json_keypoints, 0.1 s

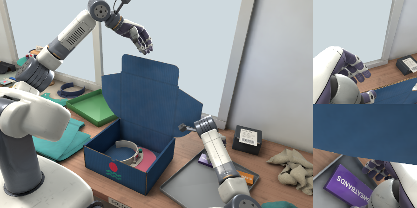R 674 -293 54, 0 -21 -98, 100 -1 0, 64, tips 15 7 125, 21 86 126, 4 86 125, -13 87 121, -28 89 109. L 633 19 464, 1 -60 -80, -100 2 -3, 23, tips 15 -28 124, 21 -66 125, 4 -66 125, -12 -66 122, -27 -68 109. Camera -184 -413 739, 80 37 -48, 45 -89 6
{"right": {"points": [674.1, -268.7, 171.4, 632.2, -293.1, 53.8, 716.6, -293.6, 54.1], "thumb": [15.3, 6.9, 124.6], "index": [20.9, 86.4, 125.7], "middle": [3.6, 86.3, 125.2], "ring": [-13.0, 87.0, 121.2], "little": [-27.6, 89.4, 109.0]}, "left": {"points": [631.2, 91.0, 559.4, 611.1, 19.1, 463.0, 654.3, 18.0, 464.5], "thumb": [15.3, -27.7, 124.4], "index": [20.9, -66.0, 125.0], "middle": [4.1, -65.9, 125.4], "ring": [-12.4, -66.5, 121.7], "little": [-27.2, -68.1, 109.5]}}

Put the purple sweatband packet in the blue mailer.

{"right": {"points": [675.2, -266.4, 154.7, 633.3, -290.9, 37.1, 717.5, -291.3, 37.4], "thumb": [15.3, 6.1, 124.5], "index": [20.8, 87.2, 125.6], "middle": [3.7, 86.0, 125.5], "little": [-27.6, 89.5, 109.0]}, "left": {"points": [631.4, 91.1, 559.3, 611.3, 19.2, 462.9, 654.6, 18.1, 464.4], "thumb": [15.2, -27.5, 123.7], "index": [20.9, -66.2, 125.0], "middle": [4.1, -66.3, 125.0], "ring": [-12.4, -66.4, 121.8]}}
